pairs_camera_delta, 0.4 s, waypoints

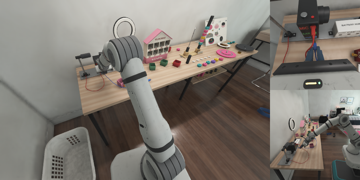R -263 -155 881, -30 9 95, 90 -31 31, 12. Camera 608, 0 -70 -72

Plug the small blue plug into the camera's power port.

position x=-4 y=-7 z=+7 rotation rx=+0.0 ry=+0.0 rz=+0.1 grip=-12
